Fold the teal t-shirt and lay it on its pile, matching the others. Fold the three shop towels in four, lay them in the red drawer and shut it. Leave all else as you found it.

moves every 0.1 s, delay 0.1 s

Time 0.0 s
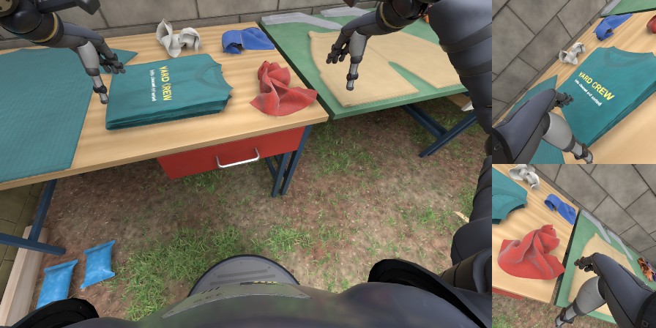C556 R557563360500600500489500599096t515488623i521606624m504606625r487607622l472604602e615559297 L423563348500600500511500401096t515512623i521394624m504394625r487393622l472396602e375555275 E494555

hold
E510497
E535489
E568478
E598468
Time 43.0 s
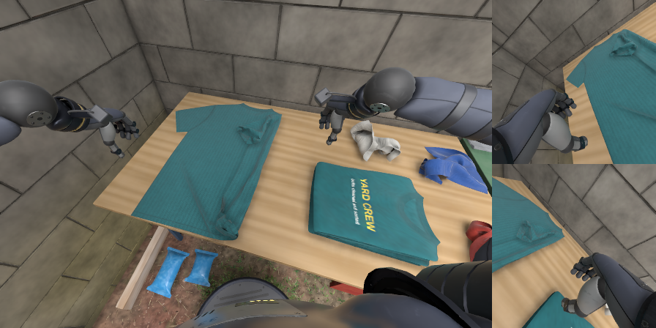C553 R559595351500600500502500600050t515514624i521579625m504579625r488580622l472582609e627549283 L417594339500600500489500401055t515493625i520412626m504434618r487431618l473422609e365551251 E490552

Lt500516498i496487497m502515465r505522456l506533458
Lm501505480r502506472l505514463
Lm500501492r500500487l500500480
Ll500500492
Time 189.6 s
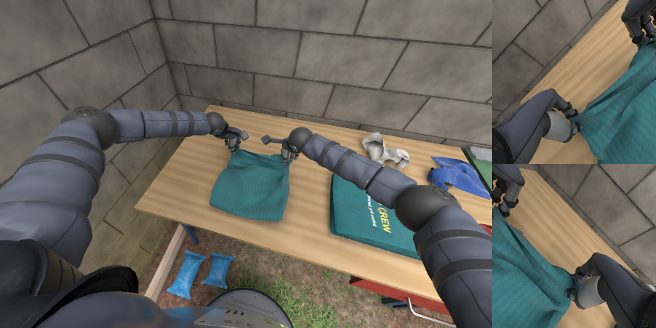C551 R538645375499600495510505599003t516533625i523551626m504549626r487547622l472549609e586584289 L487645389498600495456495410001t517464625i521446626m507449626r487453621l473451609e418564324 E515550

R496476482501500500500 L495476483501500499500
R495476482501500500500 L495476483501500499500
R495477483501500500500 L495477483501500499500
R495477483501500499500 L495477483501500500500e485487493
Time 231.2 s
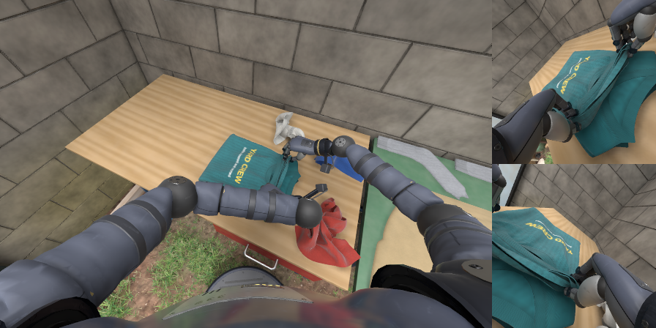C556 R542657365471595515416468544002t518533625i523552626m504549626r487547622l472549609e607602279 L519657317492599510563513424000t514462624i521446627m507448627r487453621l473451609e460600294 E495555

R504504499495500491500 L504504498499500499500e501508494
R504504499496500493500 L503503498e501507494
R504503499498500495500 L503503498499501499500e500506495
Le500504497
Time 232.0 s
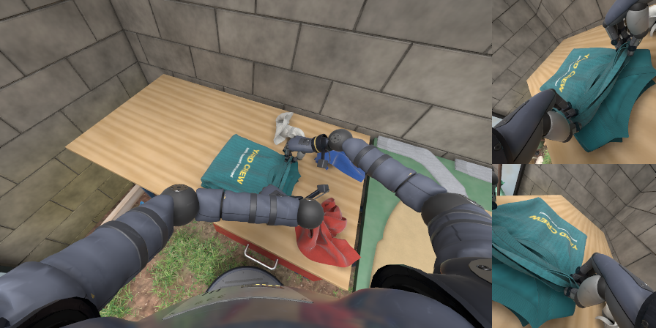C555 R544658364484598509413482546002t518533625i523552626m504548626r487547622l472549609e609598283 L521658316493599508563511423000t515462624i521446627m507448627r487453621l473451609e461604291 E495555

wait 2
R504502499499499498500t501533485i496479491m501491495r500501500l500501500 L502500497498502499500t504470486i498520491m498511494r500499501l499499500
R506500498497499496500t499521492i498491496m500500498r500507500l499505500 L502498495497504497500t502483493i499508496m498503497r499492501l499494501e493506497
R505500498497500494500t497502498i499508499m501509498r499517500l499515501 L502499495496505497500t501503499i500492500m498491498r500487501l499484501e491508496
R503500499497500494500t497492500i499515500m500522502r500519500l500517500 L501500496496505497500t500513501i499487500m500487500r500484500l500482500e491506497
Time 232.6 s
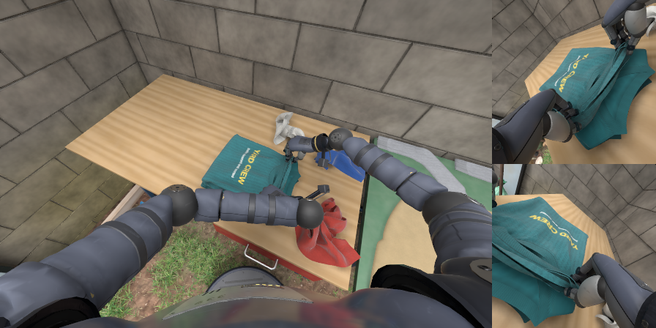C556 R545657364487599507412485546002t518534625i522552626m503549626r487548622l472550609e609597284 L522657315495600507561508421000t515462624i522446627m504448626r487451622l472449609e460605291 E495555

R502500499497500495500t497489500i498515499m501518500l501514500 L500500498496505497500t500515501i500487498m500487499r501490500
R501500500498500495500t498489500i498512498m501514499r501507500l501508499 L500500499496504497500i499489498m500490500r500492499l501493499
R501499500498500495500t499496500i499507498m501507498l501505500 L500500499496504498500t500504500i499493498m500495500r500494500
R501499499497500495500t501500500 L500499498496505498500r500496500
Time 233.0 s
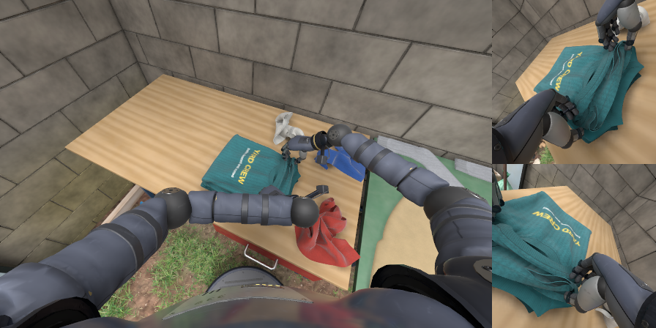C556 R546657363495600503412494546029t515525624i521569625m504569625r487567622l472568610e609595286 L522657313500600501556501417027t515475624i521431625m504433625r488435622l472431609e456606290 E495555

R501499499497500495500t501504500i500504500m500504500l501500500 L500499498496505498500t500499500i500498500l500499500
R501499499498500496500t501512498i500497501m499499501r500499500l500499500 L500499498496505498500
R505500497499500498500t502522494i500490499m499495500 L504500496497507498500i501501501
R510501495t503529489i500484497m500491498 L509501494498509499500i500502501
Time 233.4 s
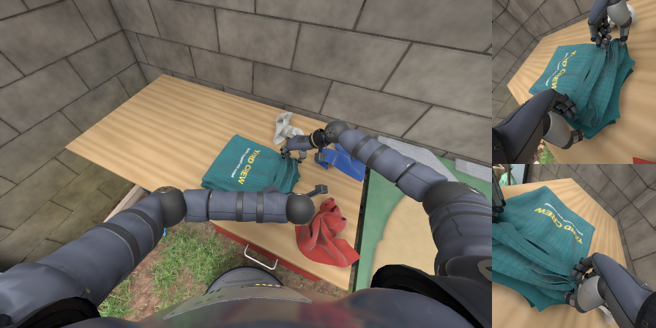C556 R547657363502600499411502546030t515528624i520573624m505573624r488568622l473570609e608593288 L522657312503600494549494413030t515475624i521427624m504431625r488431622l472429609e453606291 E495555

R514501493t502519492m500493498r500499500l500499500 L512501493499511499500i500503501
R515501493t500503500i500496500m500496500r500498500l500497500 L513501493499512499500i500503500e502502498
R514502493t499495503i500500501m500500501r500497500 L512501493498512499500i500503500e502506494
R514502493t499493503r500497500l500496500 L512501493498512499500e502505495
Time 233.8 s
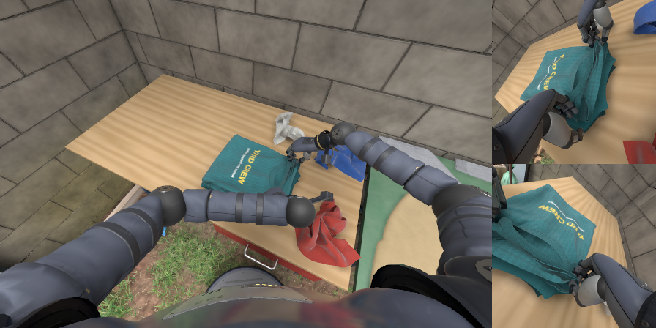C556 R553657360503600499411503546001t517548618i520563623m504565623r488567622l472569610e611592285 L527657309503600492534491407029t515475624i521430625m504431625r488431622l472429609e453606291 E495555

R514501493t499493503i501500500m500500501r500497500l500497500 L512501493498512499500e503505495
R514500493t499494503i500501501 L512500493498512500500e503506494
R514497494t499495502i500502501m500501501 L511497493498511500500e503503497
R512494494t499486502i500504501m500503501r500506500l500506500 L510493494499510499500
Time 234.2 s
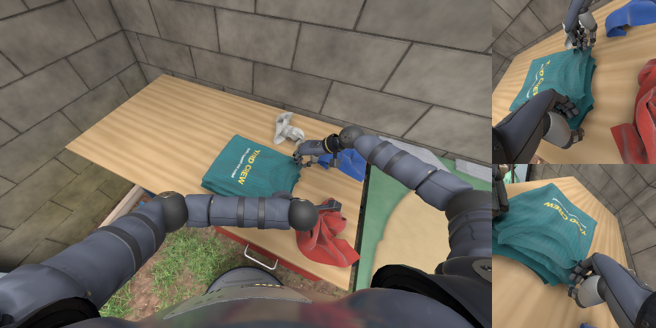C556 R559658357503600499411503546010t516540622i521564624m504565625r488563622l472565610e615590281 L532657306502599488517488402028t515475624i521432625m504431625r488431622l472429609e455608288 E495555

R508487495 L507486496499507499500
R504482497m500502500 L504482497499504500500
R502487499i500501500 L502487499
hold
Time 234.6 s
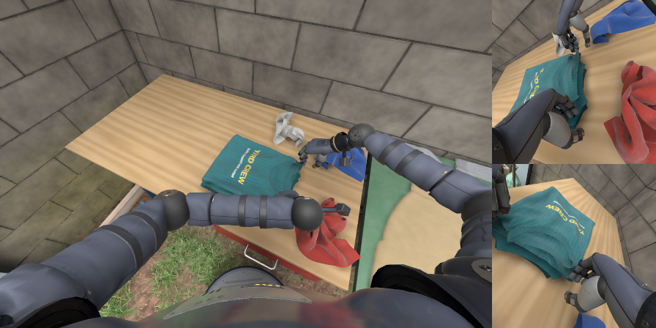C556 R563652355503600499411503546026t515527624i521568625m504568625r488568622l472570610e619587278 L536652304501599486506486401028t515475624i521432625m504431625r488431622l472429609e456607290 E495555

hold
hold
hold
hold
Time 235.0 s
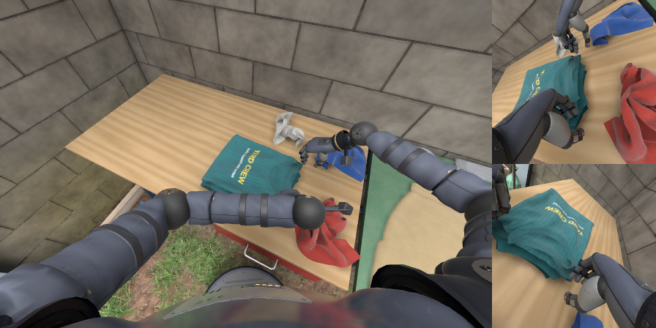C556 R563651355503600499411503546027t514526624i521568625m504568625r488569622l472571610e619587278 L536651304501599486505486401028t515475624i521432625m504431625r488431622l472429609e456606290 E495555

R500492499500502500500 L495493504502503500500
R500483499500506500500 L491484510504507500500
R500474498501510501500 L485475515506510499500
R501469496501512502500 L480471519507512499500e472481518
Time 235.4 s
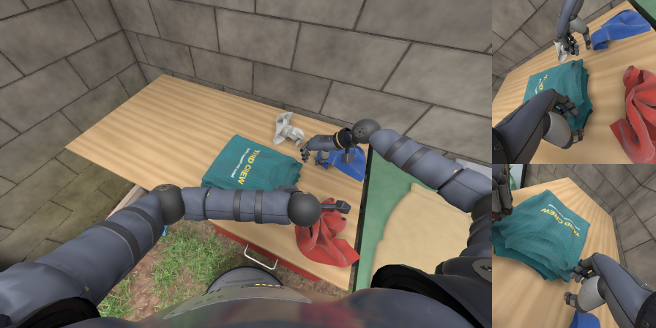C556 R563647355502600499415503552027t514526624i521568625m504568625r488569622l472571610e621585277 L533646307500599490498490401028t515475624i521432625m504431625r488431622l472429609e453605292 E495555

R502472494501512502500 L477473519507512500500
R502477494501511501500 L475477519506510500500
R503482494500510500500 L473481519503506499500
R504485493500509500500 L471484519501503500500
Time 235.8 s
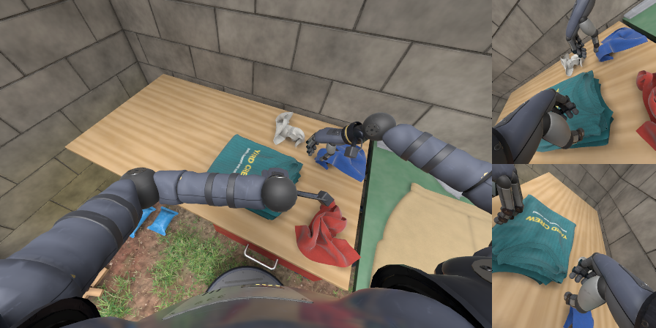C556 R564635353500600500425500566027t514526624i521568625m504568625r488569622l472571610e626579273 L523635316500600500482500402028t515475624i521432625m504431625r488431622l472429609e440597298 E495555

R505487492500508500500 L470486518
R506488491500508500500 L469486518500501500500e468486501
R507488490500508500500 L469486518e467484500
R508488489500508500500 L468486518500501500500
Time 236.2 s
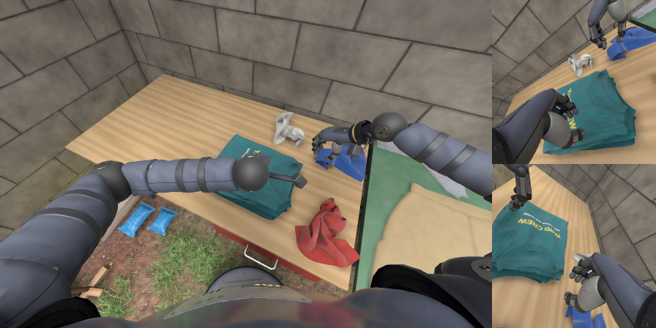C556 R566630349500600500434500575027t514526624i521568625m504568625r488569622l472571610e630574268 L509629324500600500480500402028t515475624i521432625m504431625r488431622l472429609e425592299 E495555

R509489488500508500500 L467488518500501500500
R510489488499508500500 L467488519
R511490487499508500500 L466489518500501500500
R512490486500507500500 L465489518
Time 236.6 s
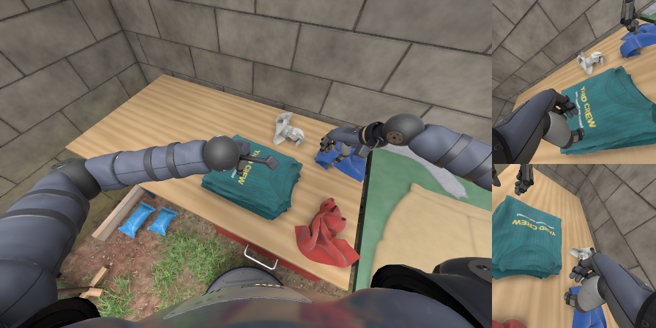C556 R571625344500600500444500583027t514526624i521568625m504568625r488569622l472571610e633567263 L495623332500600500479500402028t515475624i521432625m504431625r488431622l472429609e411586297 E495555

R513491484500507500500 L464490518500501500500e469485489
R514492483500508500500 L462491517e469484487
R514492483500508500500 L461491517500501500500
R515493482500508500500 L461492517
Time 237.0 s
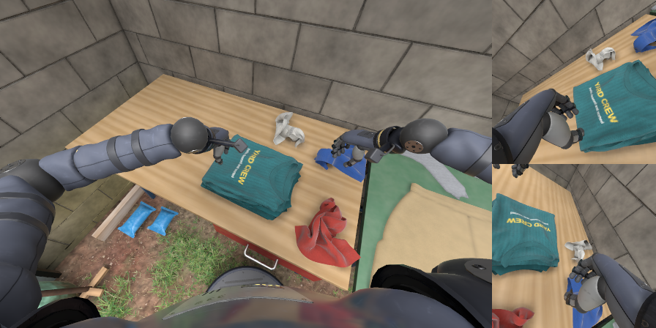C556 R577621337500600500454500589027t514526624i521568625m504568625r488569622l472571610e636557255 L479619340500600500477500403028t515475624i521432625m504431625r488431622l472429609e397580292 E495555

R517494481500508500500 L460493517500501500500
R518494480499508500500 L458493517
R519495480499508500500 L457494517500501500500
R519496479500508500500e497471477 L456495516
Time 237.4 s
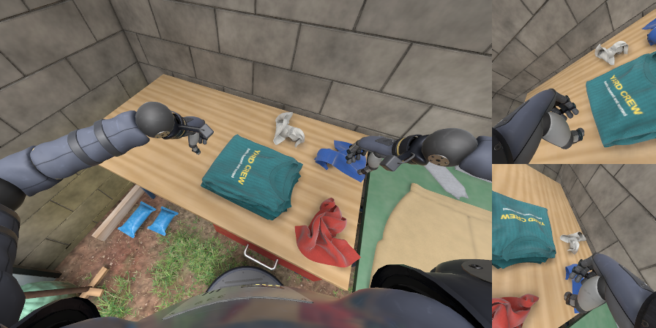C556 R584618328500600500466500594027t514526624i521568625m504568625r488569622l472571610e637543246 L461616348500600500476500403028t515475624i521432625m504431625r488431622l472429609e386575284 E495555

R520497478500508500500 L454495515500501500500
R521497477500508500500 L454496515e482488481
R520498478500507500500 L457498513e485489483
R517499481500506500500 L462499511501501500500e489492486
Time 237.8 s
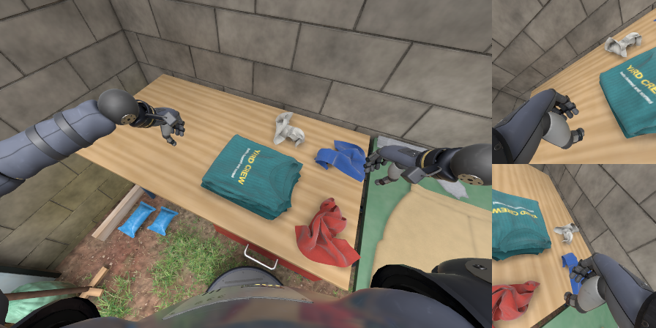C556 R593616319500600500477500597027t514526624i521568625m504568625r488569622l472571610e635529236 L441614355500600500474500403028t515475624i521432625m504431625r488431622l472429609e377570275 E495555

R513500486500504500500 L471499508
R509500490499503500500 L481500506
R505500495 L491501503
L497500501
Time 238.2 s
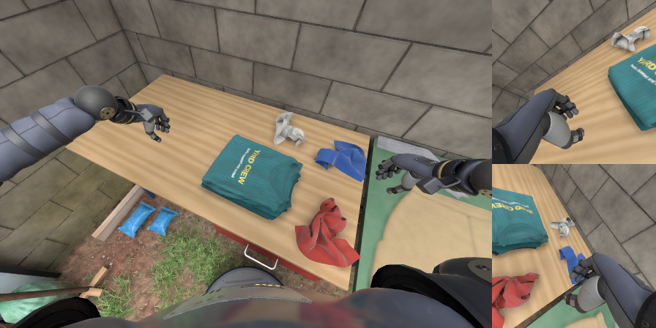C555 R599616313500600500483500599027t514526624i521568625m504568625r488569622l472571610e633523230 L429614358500600500473501404028t515475624i521432625m504431625r488431622l472429609e374568270 E495555

hold
hold
hold
R500500500 B500500494
B500500484
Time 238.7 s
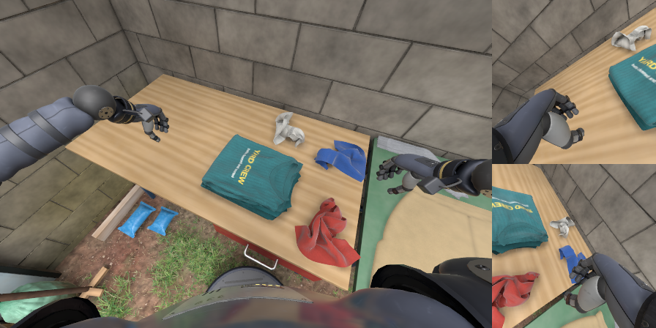C556 R599616313500600500483500599027t514526624i521568625m504568625r488569622l472571610e633523230 L429614358500600500473501404028t515475624i521432625m504431625r488431622l472429609e373568270 E495555

B500500472
L502500500 B500500461
R502500499 B500500451
L502500500 B500500443
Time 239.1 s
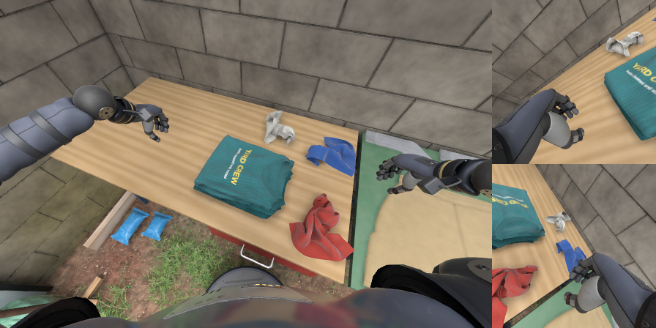C556 R599616313500600500483500599027t514526624i521568625m504568625r488569622l472571610e633523230 L429614358500600501473501404028t515475624i521432625m504431625r488431622l472429609e374568270 E495555

R501500499 B500500436
B500500431
L501499500 B500500426
B500500424
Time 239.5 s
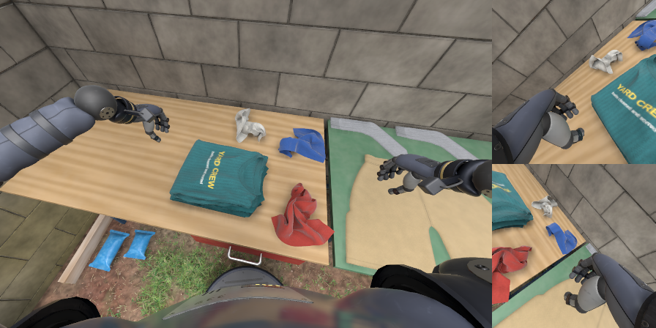C556 R599616313500600500483500599027t514526624i521568625m504568625r488569622l472571610e633522230 L429614358500600500473500404028t515475624i521432625m504431625r488431622l472429609e374568270 E495555

R500500499 B500500422
R500500499 L500500500 B500500423
B500500426
B500500430
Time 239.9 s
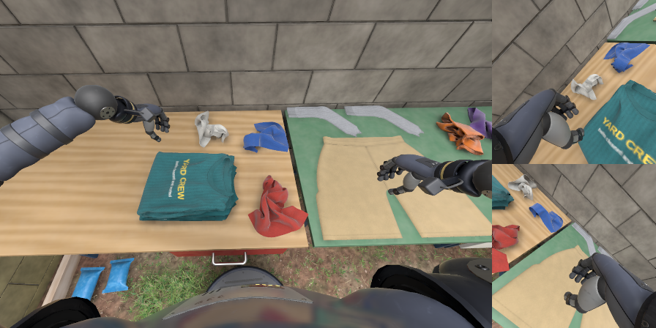C556 R599616312500600500483500599027t514526624i521568625m504568625r488569622l472571610e632522230 L430614358500600500473500404028t515475624i521432625m504431625r488431622l472429609e373568270 E495555

B500500436
B500500443
B500500452
R499500500 B500500461
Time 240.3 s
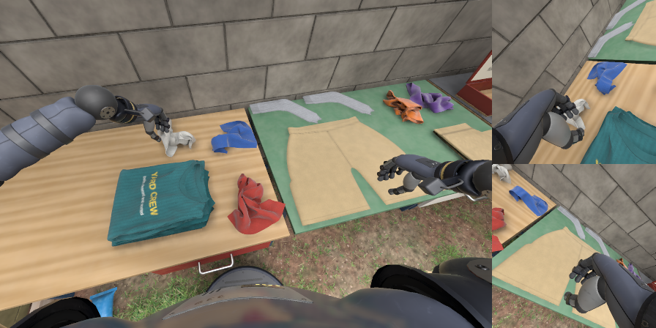C556 R599616312500600500483500599027t514526624i521568625m504568625r488569622l472571610e632522230 L430614358500600500473500404028t515475624i521432625m504431625r488431622l472429609e373568271 E495555

L498500499 B500500472
R499500501 B500500483
R498499501 L498500499
hold
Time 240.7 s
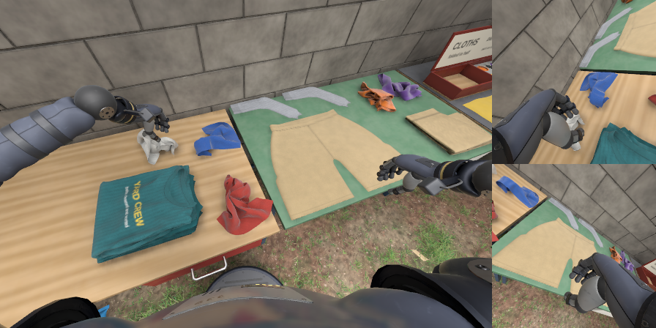C556 R599617313500600500483500599027t514526624i521568625m504568625r488569622l472571610e632523230 L429614358500600500473500404028t515475624i521432625m504431625r488431622l472429609e373568270 E495555

L499500500
R500500500
hold
hold
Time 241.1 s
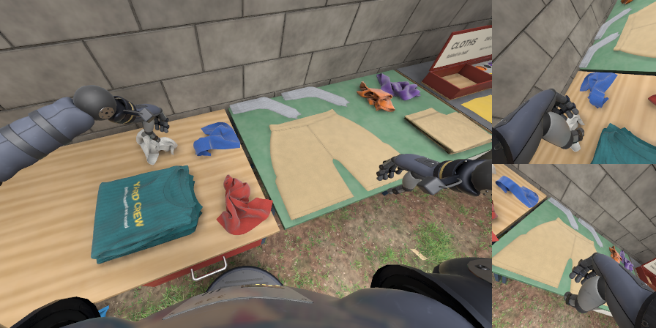C556 R599616313500600500483500599027t514526624i521568625m504568625r488569622l472571610e633523230 L429614358500600500473501404028t515475624i521432625m504431625r488431622l472429609e373568270 E495555

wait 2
Lt500502501i500497501m500501499
Lt500510502i499487503m500510494r500506497l501502500
Lt500523501i497476501m501523475r501522483l504515494
Lt500529499i495470498m502522461r502527465l507530477
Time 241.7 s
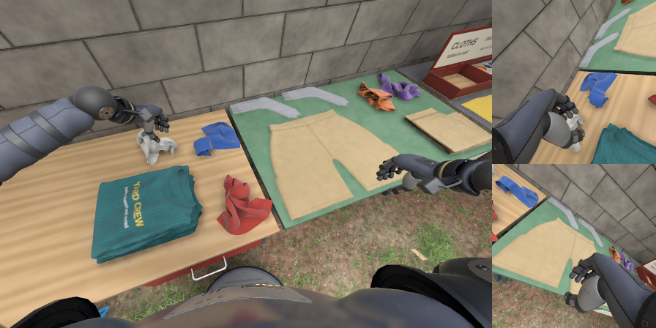C556 R599616313500600500483500599027t514526624i521568625m504568625r488569622l472571610e633523230 L429614358500600500473500404032t515478625i521427627m504434623r488433621l472430609e373568270 E495555

Lt500527497i496476496m502512464r502520452l506528459
Lm501504478r501507467l503514462
Lr500500483l500502476
Lm500500494l500500493
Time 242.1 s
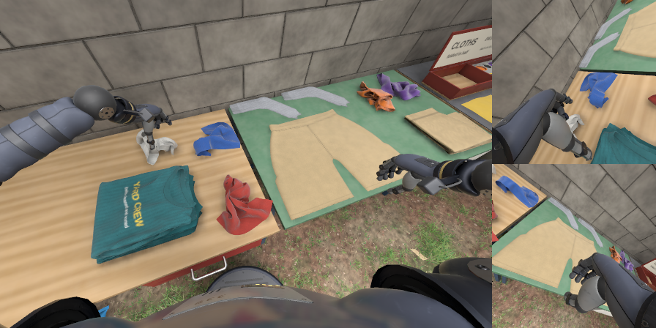C556 R599616313500600500483500599027t514526624i521568625m504568625r488569622l472571610e633523230 L429614358500600500473501404069t515510624i516396624m506456581r490461572l479462570e373568270 E495555

Lr500499497l500500498
Rt501498501i500503501m500499500 Lr500500498l500500498
Rt500489502i499513502m500491494r500495497l501498499 Lr500500498
Rt500477502i497524502m501478476r501478482l504485494 Lr500500499
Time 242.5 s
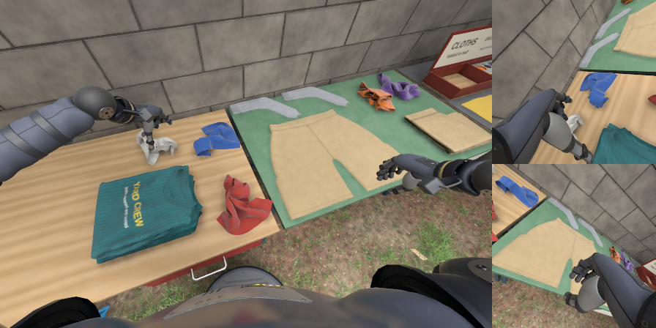C556 R599616313500600500483500599028t515525624i521569626m504568625r488569622l472571610e633523230 L429614358500600500473501404071t515512623i516394624m506456575r490460567l479462561e373568270 E495555

Rt500469499i495531498m502479462r502473465l507470477 Ll500499499
Rt501473497i496523496m502487463r502480452l506472460
Ri497512496m501496477r501492467l502487462
Rt500493498l500498475 Ll501500500
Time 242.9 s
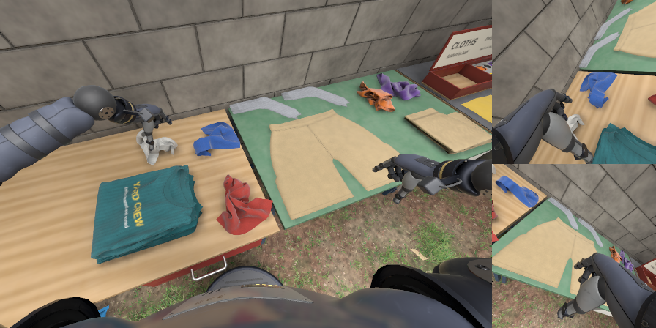C556 R599616313500600500483500599063t515495625i516601625m506544587r490540585l479540585e633523230 L429614358500600500473500404071t515512623i516394624m506456575r490460566l478461560e373568270 E495555

Rm500500495r500500497l500500492
Rm500501496r500500498l501500498
Rt500502501i500498501r500501497l500501498 Lt500498501i499502501
R494500501500497500500t500511501i500490500r500501497 L503500496500501500500t500490501i499510501
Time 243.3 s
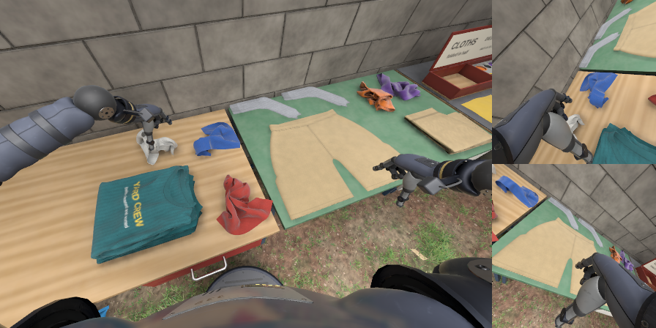C556 R599616313500600500483500599070t515488623i515601625m506543576r490539569l479538562e633523230 L429614358500600500473500404071t515512623i516394624m506456575r490460566l479461560e373568270 E495555

R487500502500494500500t500512501i500490500 L508500492500503500500t500488501i499511501
R480501504500490499500t500513501i500491499 L512501487500505500500t500487501i500514501
R474502505499487499500i500490500 L516502483500506500500i500513500
R470503505499486500500i500488500 L518503481500507500500i500512500
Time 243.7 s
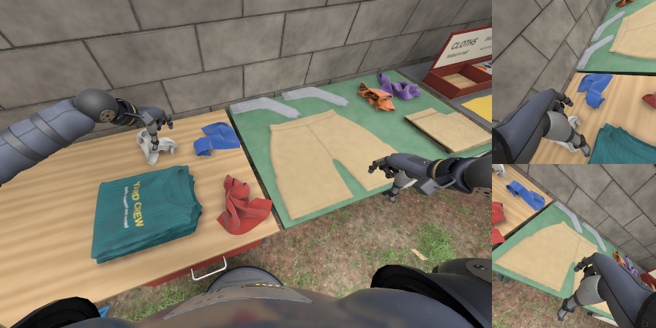C556 R594616314501600500475500597052t515500626i515590625m506544574r490540566l478539560e633524233 L432614354500600501469501405053t515500626i515407625m506456575r490460566l479461560e373568269 E495555

R470503505500485500500t500503498i500488500 L519503481500507500500t500497498i500511500
R471504505500485499500t500508499i500489500 L518504482500507500500t500492499i500512500
R471505505499485499500t500510500i500495500 L518505482499508500500t500490500i500512500
R471506505499485500500t500511500i500495500 L517506482499508500500t500489500i500505500
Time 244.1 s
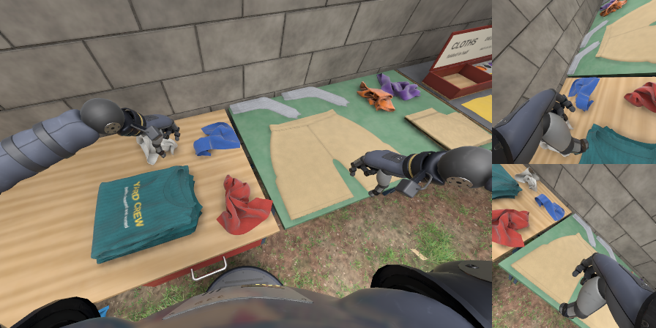C556 R581618316502600499454502589038t515507624i515575626m506544574r490540566l478539560e636531241 L440615346500600501459501409038t515493624i515423626m506456575r490460566l479461560e372569268 E495555

R472506504499485500500t500511500 L517507482500507500500t500489500i500506500
R473507504500485500500t500510500i500497500 L517507483500507500500t500490500
R474508504500485500500t500504499i500492498m500500499r500500499l501500499 L517508483500507500500t500500499i500503500
R474509504499486499500t499500500i500499500m500499500l501500500 L516509483500507500500t501491498i502512497m500500498r500499499l500500499
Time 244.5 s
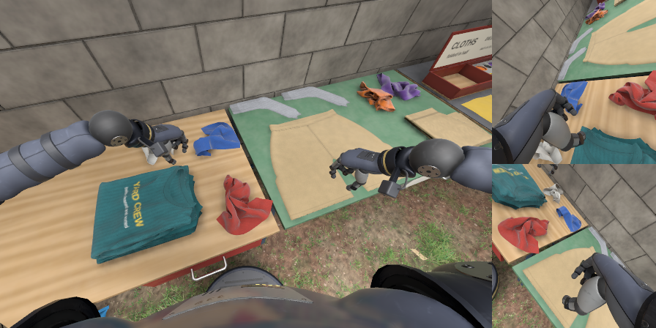C556 R568621318503600498435503576022t515520625i515571626m506544574r490540566l478539560e637545249 L448618338500600500449500414020t515479625i515432626m506457574r490460566l479461560e372571267 E495555

R474509504499486499500t500504499i500496499m500499500 L516509484500507499500t500496500i500501500m500500499r500499500l500500499
R475510505500485500500t501514497i502489497m500500498r500501498l500500498 L516510485499508499500t500497500m500500501l501500500
R475511504500485500500t500501500i500501500m500501500r500501500l500499500 L515511485499508500500t499500500i499498500m500500501r500500501l500500501
R475511503500485499500t500497501i499506501r500500501 L515511485500507500500t499499500i499498500
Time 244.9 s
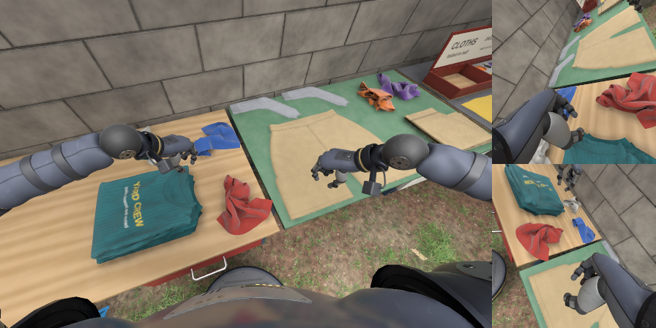C556 R557625320504600498419504559012t515527623i516564624m506543573r490540565l479540559e635563257 L455622331500600500440500420013t515475624i516435625m506457574r490459566l479461559e373573267 E495555

R476511503499485499500m500500502l500500501 L515512485500507500500e502504502
R476512503499486499500 L515513485500507500500t500499501
R476513502500485500500 L514513486500507500500
R477513502500485500500 L514513486500507500500i500499500
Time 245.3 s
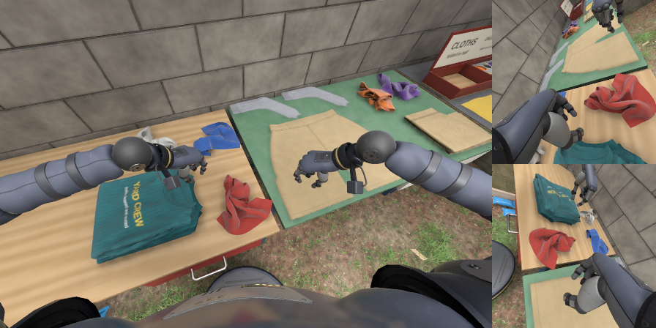C556 R546630321506600498408506539018t515524624i515569625m506543574r490540566l479539559e629578266 L462628325500600500431500427013t515474624i515434625m506457574r490460566l478461560e375576268 E495555

R477513502499485499500 L513513486500507500500
R478515502500485499500 L513515486500508500500
R478516503500486499500 L513518487500509500500
R479520502500486498500 L513522488500508500500
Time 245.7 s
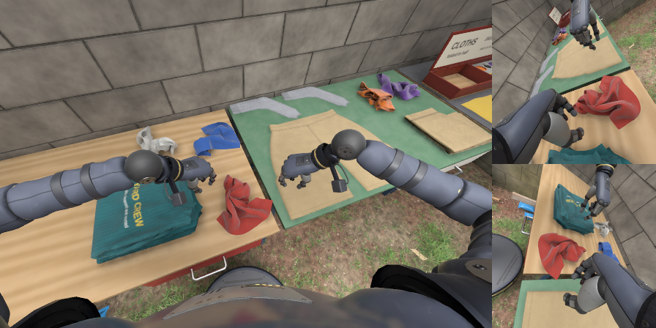C556 R536637322507600499402507517018t515524624i515570625m506543574r490540566l479539559e620589275 L468634318500600500423500436013t515473625i515433625m506457574r490460566l478461560e377580269 E495555

R479524502500486497500 L513526488500508500500
R480528501500485497500 L512531488500509500500
R481530502501485498500 L511533489500509500500
R483530501501487498500 L510532490500508500500
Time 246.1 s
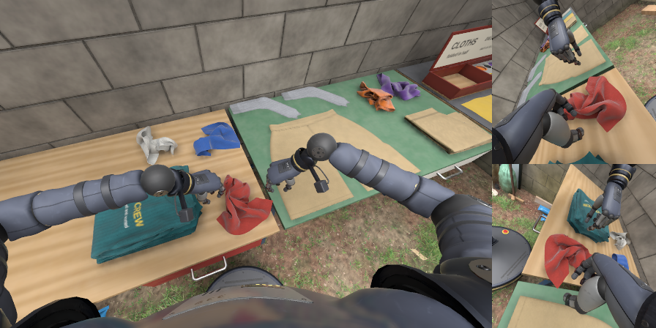C556 R527647323511599501401511494018t515524624i515570625m506543574r490540566l479539559e610597282 L474646313500600500416500446013t515473625i515433625m506457574r490460566l478461560e380586270 E495555

R485527500500489498500 L509529491500507500500
R489521500500491499500 L507523493500505500500
R492514500500493500500 L505517495500504499500
R496507500 L502509497e502500503
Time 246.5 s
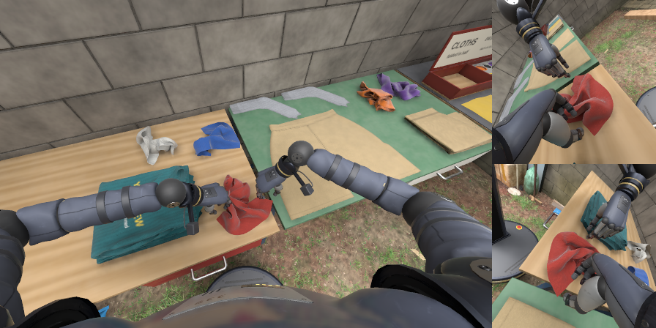C556 R520659323513599503404514477018t515524624i515570625m506543574r490540566l479539559e601602286 L478658309500600500410500456013t515473625i515433625m506457574r490460566l478461560e384591270 E495555

R499502500 L501502498500501500500e501498503
hold
hold
R500503500 L500503500
